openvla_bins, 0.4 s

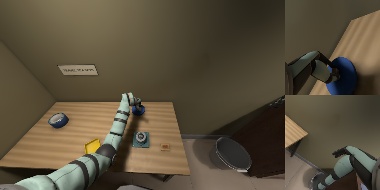R 444 68 292, 4 74 67, 20 -66 72, 81, tips 13 -10 103, 18 89 104, 3 90 105. L -30 99 737, 3 74 67, -40 63 -67, 8, tips 12 -23 104, 13 -49 106, 5 -37 56. Base. Camera 603, -4 -74 -68

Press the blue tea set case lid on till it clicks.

128 128 128 128 128 128 255 128 128 128 128 128 128 128 128 128 112 92 91 128 117 118 0 128 128 128 128 128 128 128 128 127 128 128 128
